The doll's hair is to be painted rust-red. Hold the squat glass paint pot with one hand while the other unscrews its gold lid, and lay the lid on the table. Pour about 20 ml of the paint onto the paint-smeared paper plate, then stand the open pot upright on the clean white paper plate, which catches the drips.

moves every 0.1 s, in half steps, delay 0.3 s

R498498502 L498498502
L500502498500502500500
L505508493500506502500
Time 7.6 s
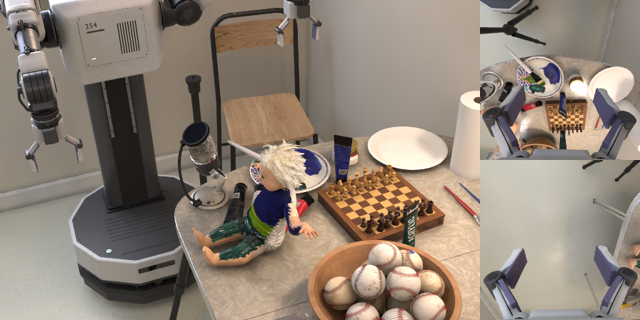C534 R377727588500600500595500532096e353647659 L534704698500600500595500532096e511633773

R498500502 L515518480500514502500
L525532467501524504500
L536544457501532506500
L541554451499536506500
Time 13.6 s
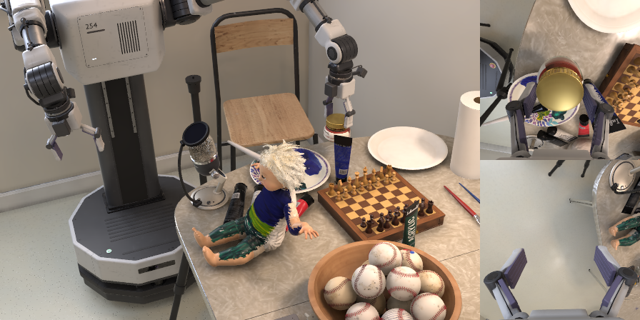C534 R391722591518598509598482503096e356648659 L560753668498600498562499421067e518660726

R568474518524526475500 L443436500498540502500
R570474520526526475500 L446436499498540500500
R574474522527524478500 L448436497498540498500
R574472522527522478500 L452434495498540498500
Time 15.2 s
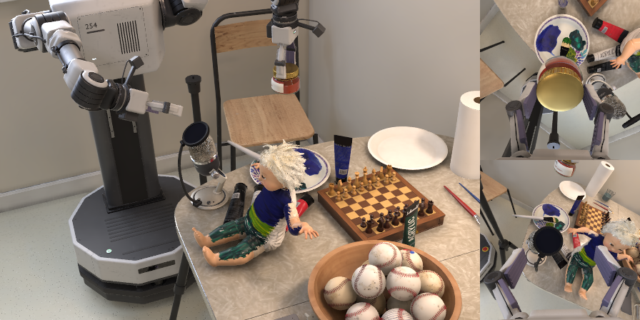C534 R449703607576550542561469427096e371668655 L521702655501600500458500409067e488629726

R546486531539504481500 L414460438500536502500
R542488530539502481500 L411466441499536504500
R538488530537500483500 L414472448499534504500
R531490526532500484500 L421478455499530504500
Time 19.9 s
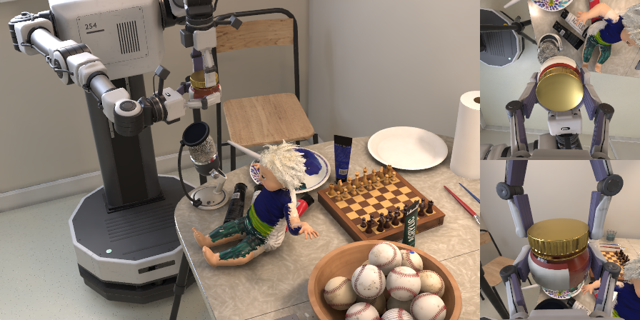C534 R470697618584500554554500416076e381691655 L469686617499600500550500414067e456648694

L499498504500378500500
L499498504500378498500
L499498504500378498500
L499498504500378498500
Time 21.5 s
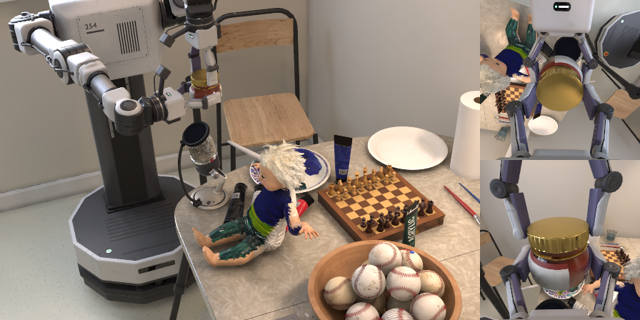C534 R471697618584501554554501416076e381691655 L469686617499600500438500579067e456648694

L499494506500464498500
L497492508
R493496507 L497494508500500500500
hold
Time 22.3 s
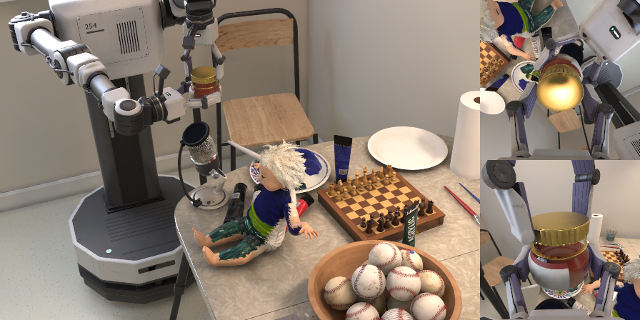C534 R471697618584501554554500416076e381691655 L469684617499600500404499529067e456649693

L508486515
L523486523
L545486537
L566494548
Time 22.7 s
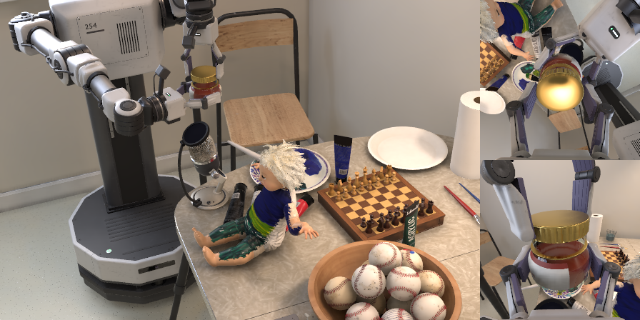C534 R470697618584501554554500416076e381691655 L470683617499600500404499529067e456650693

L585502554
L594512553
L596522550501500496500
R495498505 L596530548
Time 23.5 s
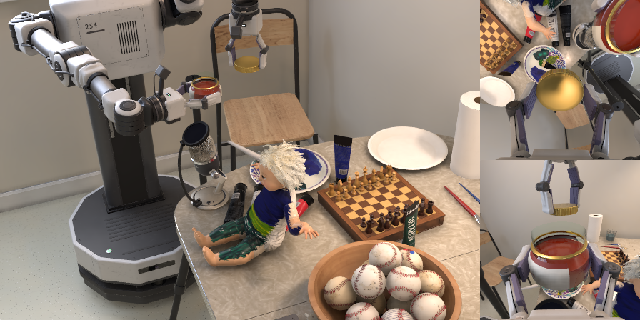C534 R471697618584501554554501416076e381692654 L499686633500600500404500529067e470636707

R508508455500530500500 L579558553500512498500
R511510447500534500500 L575562553500514500500
R512508445498536500500 L567566554500516500500
R512508445498536500500 L563572555498518500500
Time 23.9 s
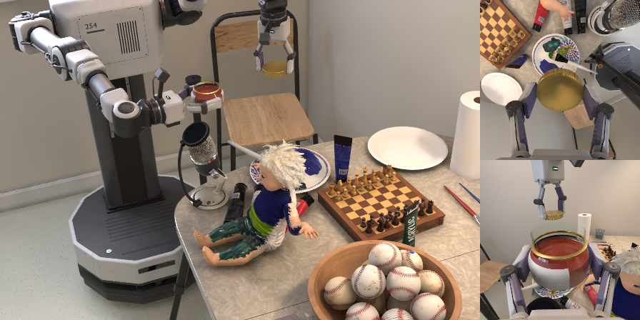C534 R472698612590500544544501410076e380688655 L516696643500600499406500534067e481635714

R511506449500534500500 L557578554498520500500
R508506455500532500500 L553582552498522502500
R505504464500524500500 L550586547498524502500
R501502478500516500500 L546590545498526502500
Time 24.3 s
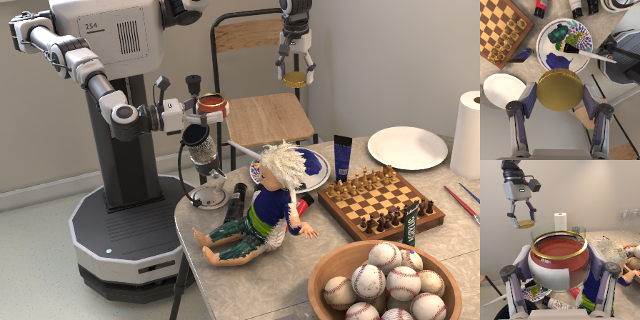C534 R476700601597501523523500403076e380686655 L530710653499600498410500544067e493636722

R499500492 L543592540498526502500
R496496501500504498500 L541594538498526502500
R495496505 L546594533498526502500
L547594529498526500500
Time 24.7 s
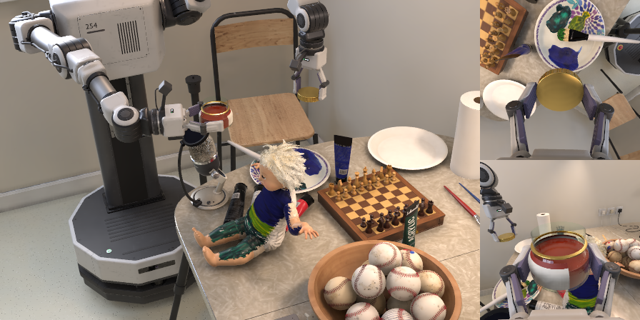C534 R478702594600501509509501400076e380687655 L539728661497600497419499558067e504642727

L551594523498526498500
L554592518499526496500
L559592510501524494500
L560588504501524492500
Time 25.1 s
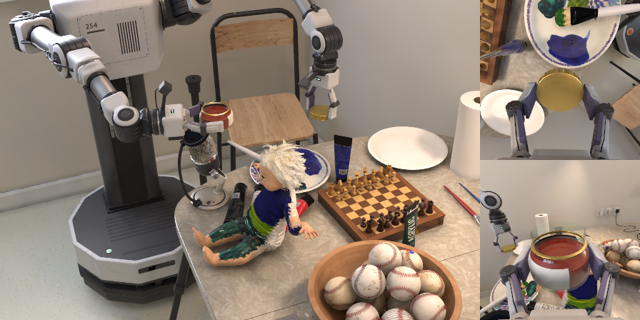C534 R478702594600500508508501400076e381686655 L549747667494600497430498572067e514652728

L557588498503522492500
L547586494503520492500
L531580492501514494500
L517572494499508494500
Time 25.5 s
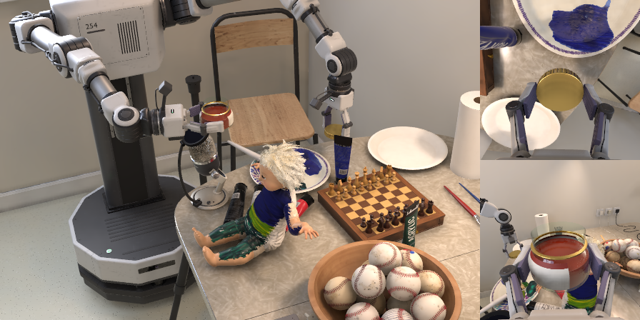C534 R478702594600500508508501400076e381686655 L561765669496600499443499582067e519666723

L505556497
L498540500
L496522499
L496512501
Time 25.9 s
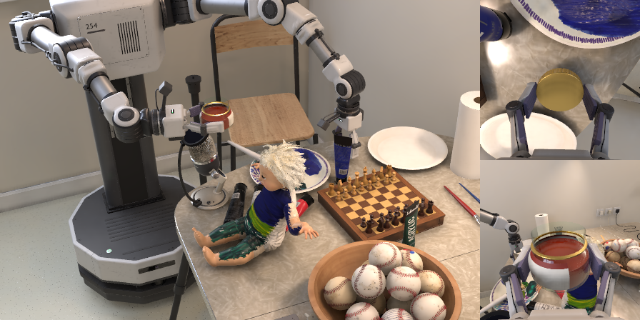C534 R478702594600500508508501400076e381686655 L567781668499600500451499587067e520683716

hold
hold
hold
hold
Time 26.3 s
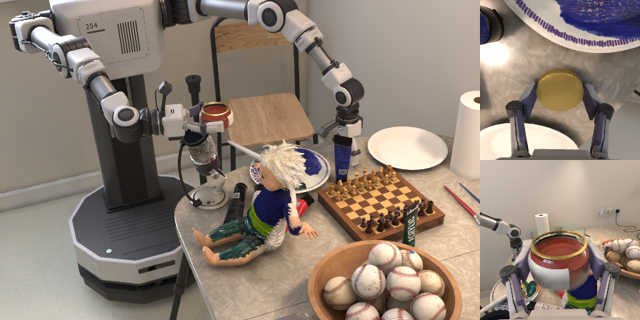C534 R478702594600500508508501400076e381686655 L567786668500600500451500587067e519687714

L498498502500500500517
hold
hold
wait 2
L495486503
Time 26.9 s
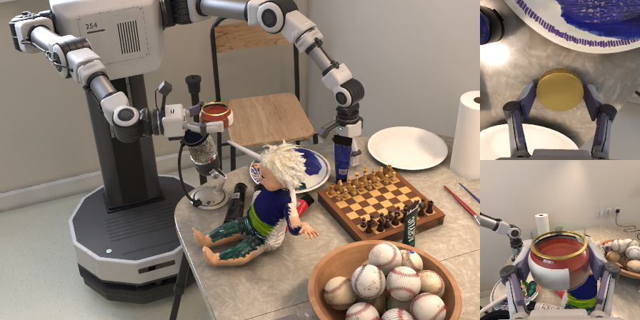C534 R478702594600500508508501400076e381686655 L567786667500600500451500587079e519688714

L495472503
L495448507498496500500
L493428509496492499500
L484408514492486501500
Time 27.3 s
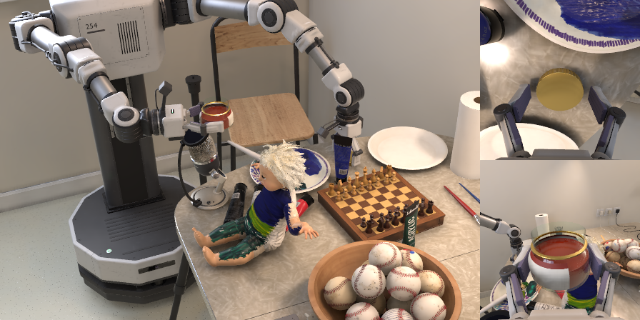C534 R478702594600500508508501400076e381686655 L567785667500600500451500587084e519688714

L476400515486480502503
L462398511481474503500
L451398501479472505500
L441402492477474507500
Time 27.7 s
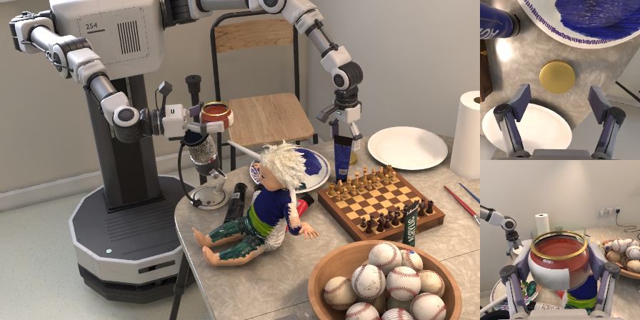C534 R478702594600500508508501400076e381686655 L566771669500600496445504583084e521676720

L433404485477476507500
L430408478477478507500
L429408474477478509503
L429412470478480511500
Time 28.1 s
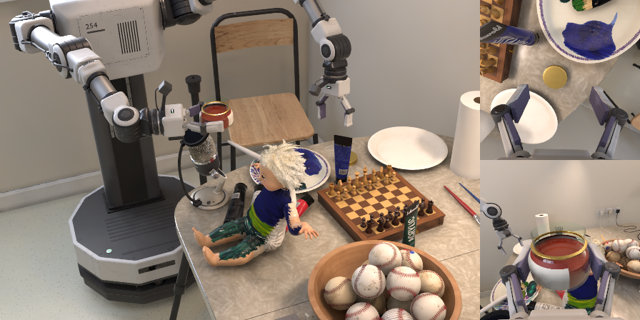C534 R478702594600500508508501400076e380687655 L556753668499598481431514571087e521658735

L430410468478478511500
L432410464481478509500
L432412464481476509500
L433414460480476511500
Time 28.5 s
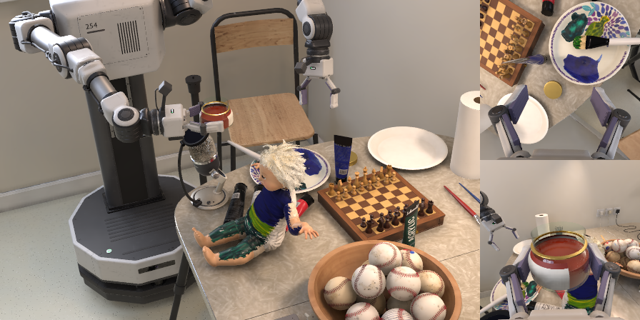C534 R478702594600500508508501400076e381687655 L544736663499594466421520558090e518646744

L432414454482474512500
L434416451482472512503
L435420447484472512500
L434426440484472512500
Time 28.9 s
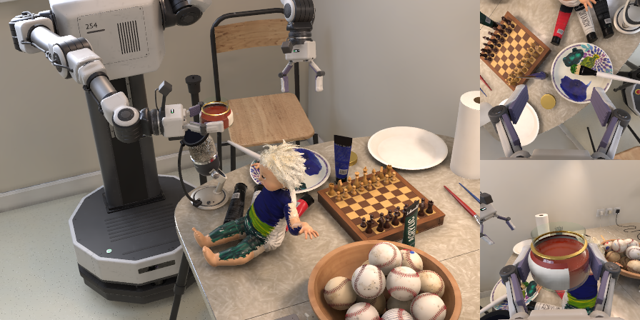C534 R478702594600500508508501400076e381687655 L531719655500589454412521542090e509636747

L432430436484474512500
L431438432484476512500
L429444430484478512500
L425452427484480510500
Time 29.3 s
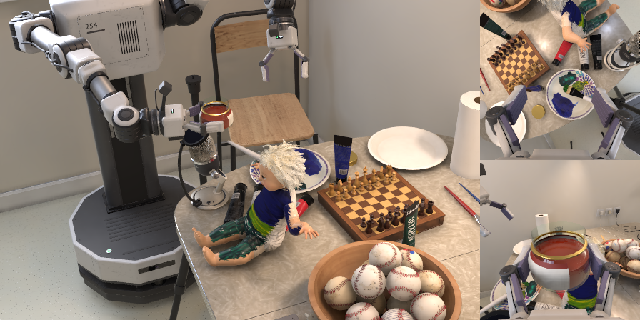C534 R478702594600500508508501400076e381687655 L519705644503584446404518522093e496626742

L422458425484482510500
L417466426486484510500
L415472426486486510500
L411480427486488510500
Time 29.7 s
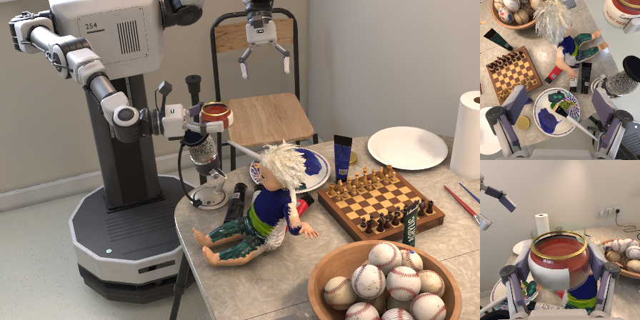C534 R478702594600500508508501400076e381687655 L506695630507579440401513506093e480621734

L411484429486492510500
L412490435488494511500
L421494445490496511503
L437496459493498507500
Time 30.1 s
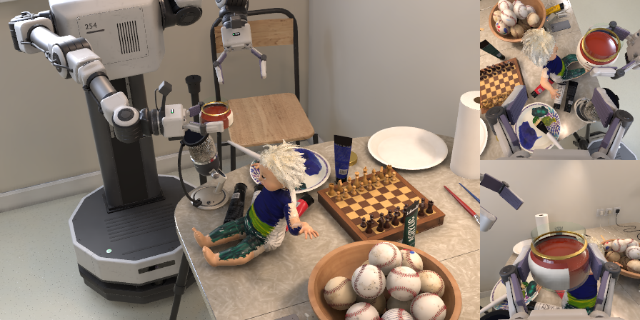C534 R478702594600500508508501400076e381687655 L490690616508575434400507495093e464621724

L457498474493500505500
L477498489
hold
hold
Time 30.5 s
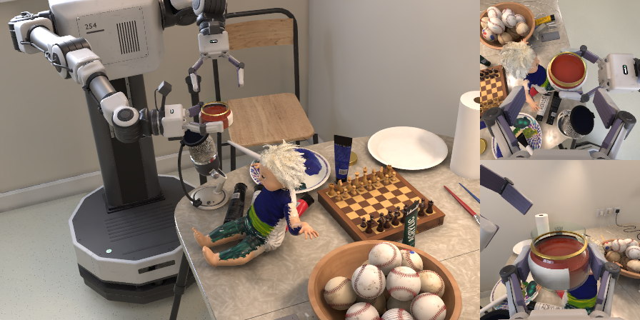C534 R477702594600500508508501400076e381687655 L478689606507572431400501492096e452625716

hold
hold
hold
hold
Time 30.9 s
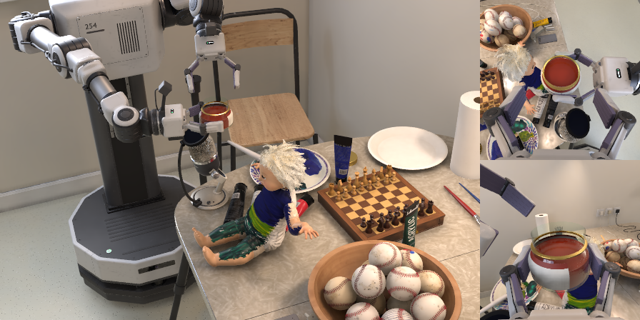C534 R478702594600500508508501400076e381687655 L476689604506571430400500492096e451625715

L496504497
L497512490
L499524478
L500534468500500500497
L501538464
L501538464
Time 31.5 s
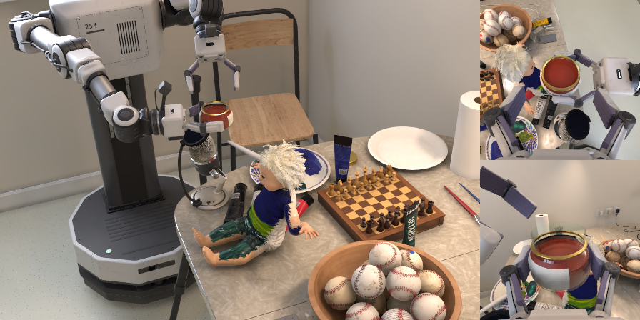C534 R478702594600500508508501400076e381687655 L475690603505571430400500492096e451626714

L500532470
L499526476
L498518484
L497510490
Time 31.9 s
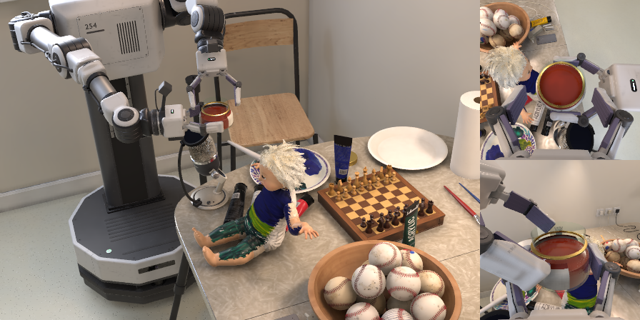C534 R478702594600500508508501400076e381687655 L476698596505571430400500492093e453632707

hold
L498498502
hold
L499498504500500500460
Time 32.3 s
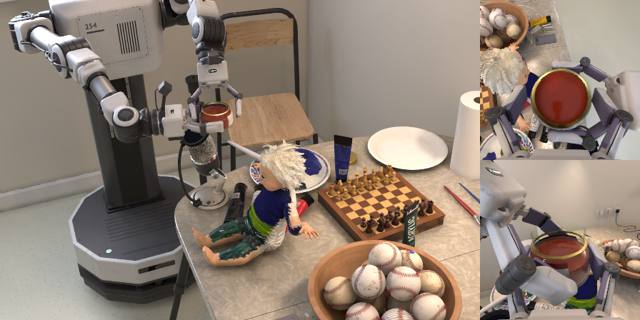C534 R478702594600500508508501400076e381686655 L476702592505571430400500492093e454637703

L500498502500500500460
L498498502500500500460
L500498502498500500460
L499498504498500500490
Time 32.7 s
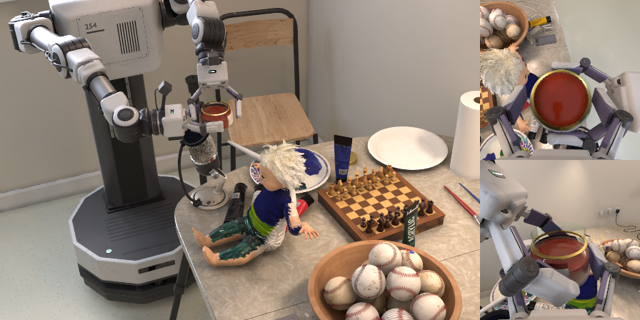C534 R478702594600500508508501400076e381686655 L476702592505571430400500492092e454637703

L499498504500498500490
R493496505500500500520 L499498504500498500490
hold
hold
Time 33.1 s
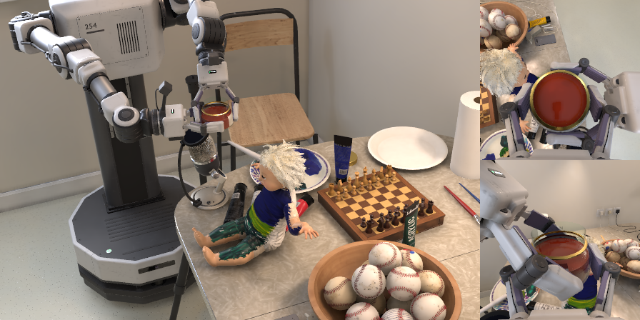C534 R478702594600500508508500400076e381687655 L476702592505571430400500493076e454637703

L498496502
R491498507
R481498505
R463498505
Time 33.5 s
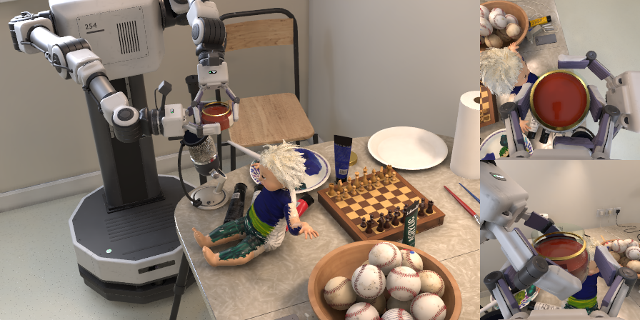C534 R478702594600500508508500400096e381687655 L476703592506571430400499492076e454637703

R441498502
R425496502 L499496510500502498500
R421496501 L503496519
R431498501 L513498536502506498500
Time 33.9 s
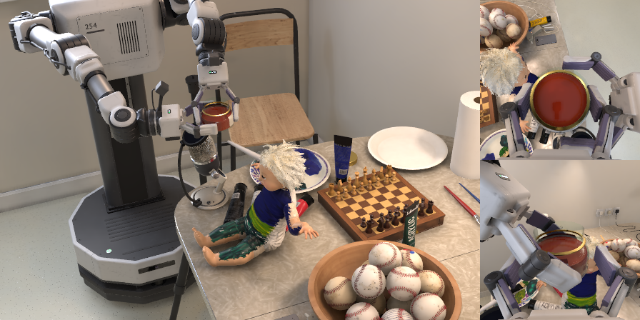C534 R475702594600500508508500400096e379683655 L476702592505571430400499492076e454637703

R451498501 L524500558506510499500
R469498502 L536504578508512499500
L542506589508514499500
L546512593510516499500
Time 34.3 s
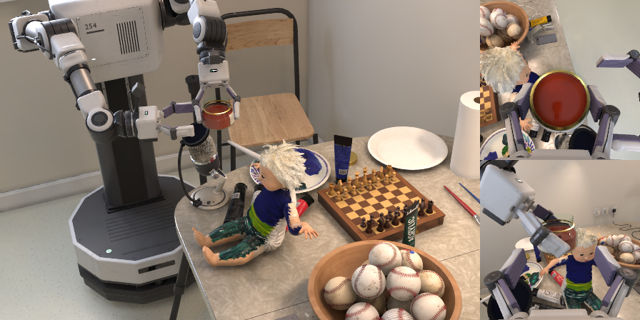C534 R461702593600500507507500400096e373671655 L477702594505571430400501493076e454635704

L545518595510516497500
L546524591512516498500
L546530589510516497500
L546534587510516497500
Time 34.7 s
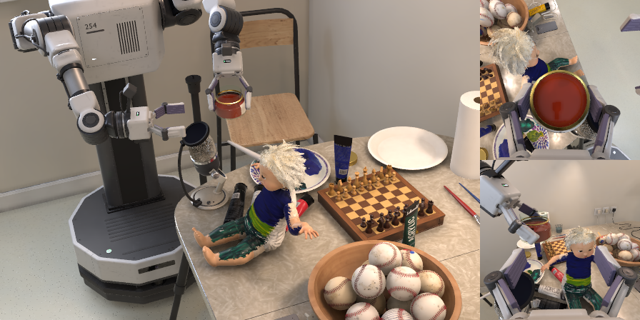C534 R457702593600500508508500400096e371670654 L484704608500574433400501501076e463628714

L547542585511516495500
L545546581513516496500
L544550577513516496500
L544554575512516498500
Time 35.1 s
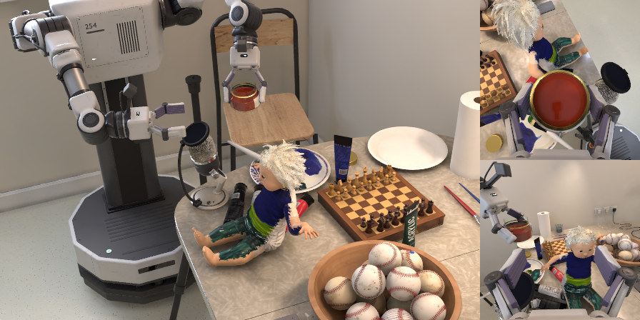C534 R457702593600500508508500400096e371670654 L494710627493578438401502514076e476625725

L545560571510516497500
L545564567510516497500
L546568565511514495500
L544570561511514495500
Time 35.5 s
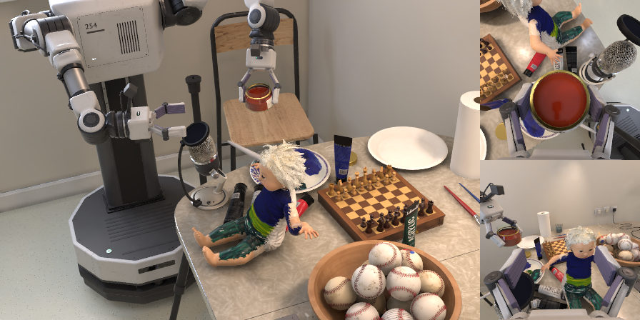C534 R458702593600500508508500400096e371670654 L503720642488583445403503525076e492628734

L542574558511514495500
L541576554511514495500
L541580552511514495500
L542580548511514495500
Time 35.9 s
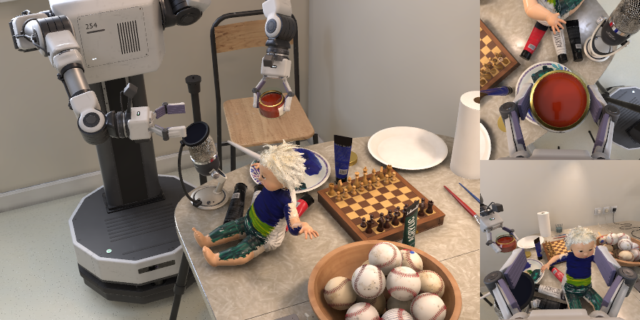C534 R458702593600500508508500400096e371670654 L512733654484586451406502535076e507636741

L540584546510512497500
L538584544508512497500
L539584542509512495500
L535578537511512493500
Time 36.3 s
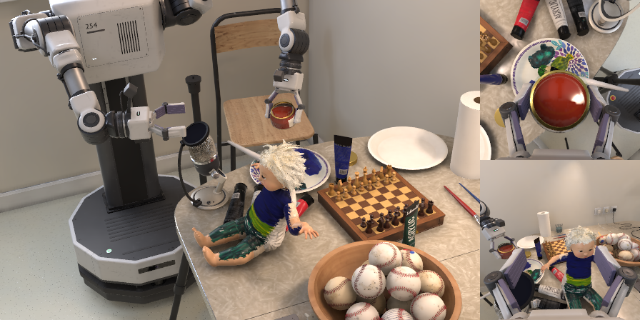C534 R458702593600500508508500400096e371670654 L521748664481589458410501544076e518647744

L528566530513508492500
L519546521517506490500
L512526516522504485500
L507512511525502483500
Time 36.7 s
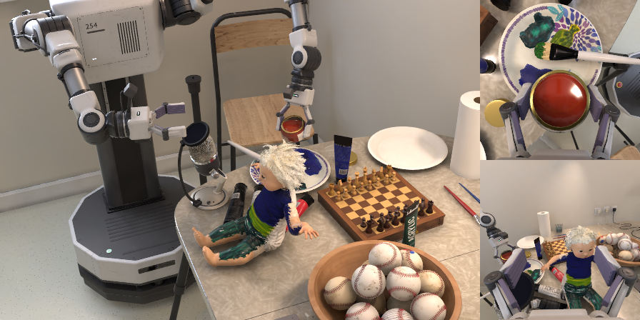C534 R458702593600500508508500400096e371670654 L528765671479591465414500552076e525658743

L501504508523500483500
L501500506520500487500
L499498506514500490500
L499498504509500495500
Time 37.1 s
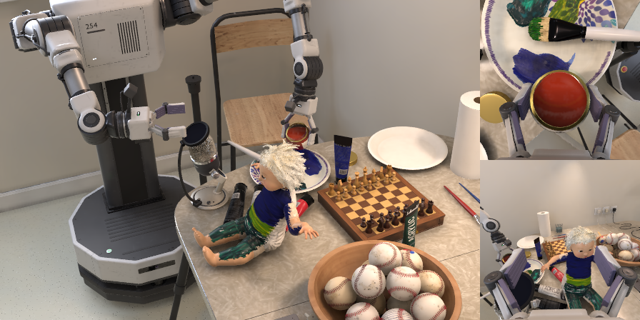C534 R458702593600500508508500400096e371670654 L531773674485596478416500554076e523660735

hold
hold
hold
hold
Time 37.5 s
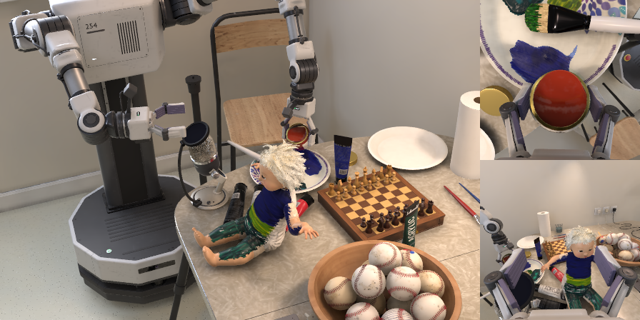C534 R458702593600500508508500400096e371670654 L532773675492599488416500554076e519659730

R495498503
R493496505 L496492501
hold
R494496503
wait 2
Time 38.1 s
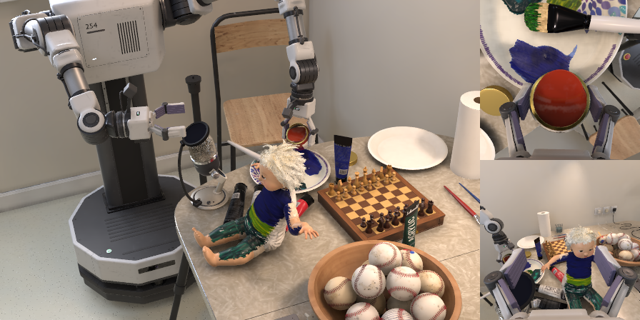C534 R457702593600500508508500400096e371670654 L532773675492599489416499554076e519659729

hold
L498496502503500496500
L497496504509500493500
L499498504516500488500
L499500504520500487500
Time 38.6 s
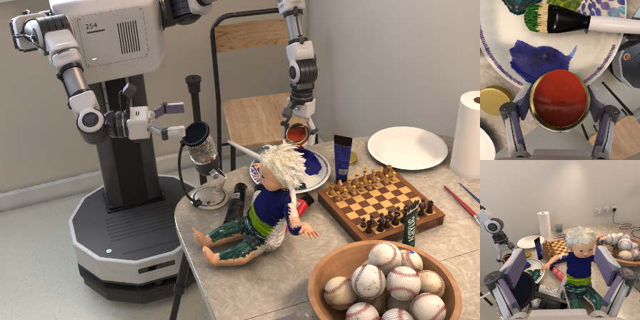C534 R457701593600500508508500400096e371669654 L532773675492599489416499554076e519658729

L499498504522500485500
L497496506522500485500
L497494504520500485500
L497494504518500488500
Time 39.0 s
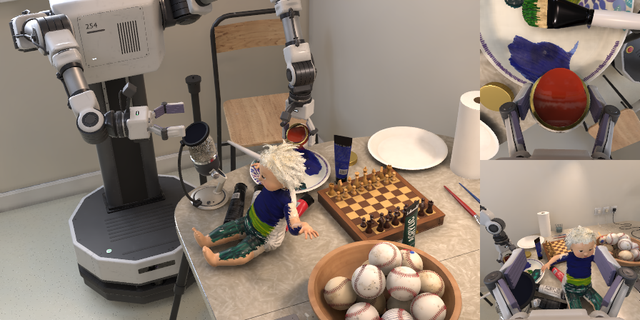C534 R457701593600500508508500400096e371669654 L532773675498600497416500554076e515658724

L498494502514500490500
L500492502511500493500
hold
L497496504502500498500
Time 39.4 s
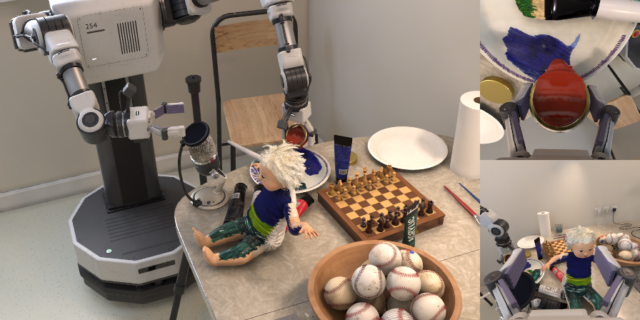C534 R457701593600500508508500400096e371669654 L532773675507599511416499554076e509658717

hold
hold
hold
hold
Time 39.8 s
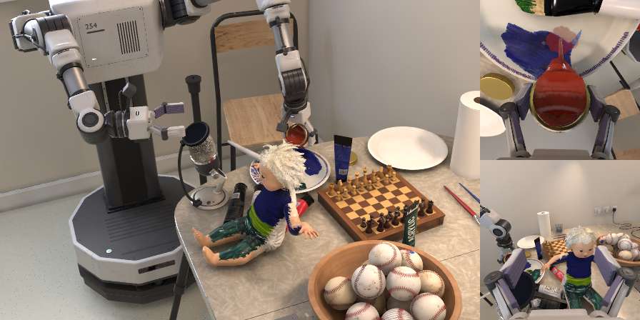C534 R457701593600500508508500400096e371669654 L532773675509598516416499554076e507658714

hold
hold
hold
hold
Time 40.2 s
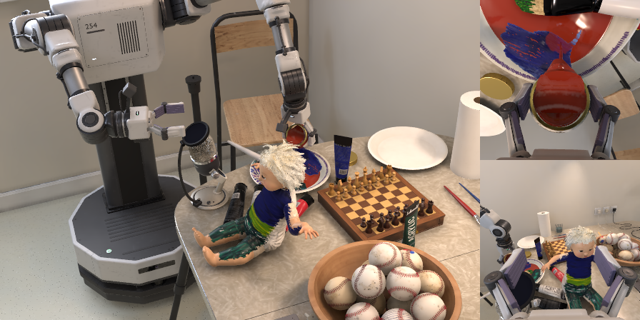C534 R457701593600500508508500400096e371669654 L532773675510598516416499554076e507658714

hold
hold
hold
hold
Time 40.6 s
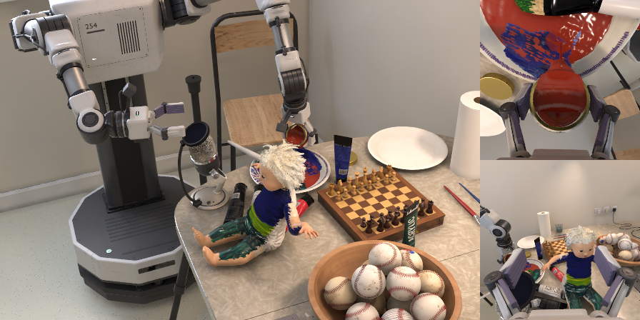C534 R457701593600500508508500400096e371669654 L532773675510598516416499554076e507658714

hold
hold
hold
hold
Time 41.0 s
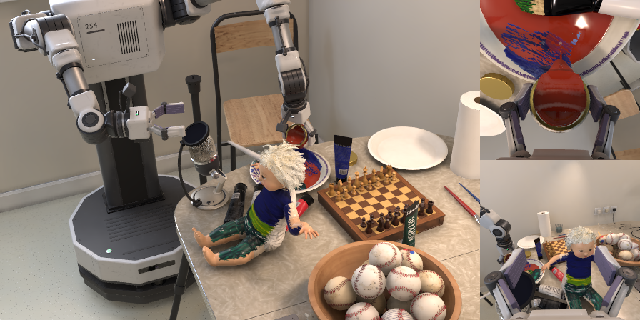C534 R457701593600500508508500400096e371669654 L532773675510598516416499554076e507658714

hold
hold
L496496501494500503500
L496498499487500508500
